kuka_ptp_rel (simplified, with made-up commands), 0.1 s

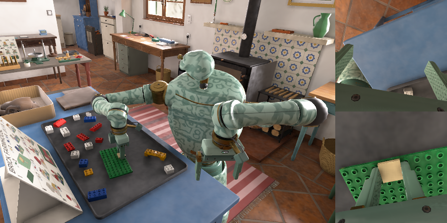R joints 93 56 -64 122 138 -134 -31, 481 -248 29, -2 -1 -100, 57 82 -2, 31. L joints 148 36 -112 92 -96 111 -133, 567 196 182, 1 0 -100, 53 -85 1, 110. Torso joints 130. Base. Camera 1105 281 664, -80 -39 -46, -46 89 4

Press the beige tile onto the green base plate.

R: PTP_REL {A1 0.85, A2 0.01, A3 -0.26, A4 -0.01, A5 0.82, A6 -0.27, A7 0.36}
R: GRIP(0.0)
L: PTP_REL {A1 0.02, A2 0.07, A3 0.00, A4 0.08, A5 0.00, A6 -0.01, A7 0.02}
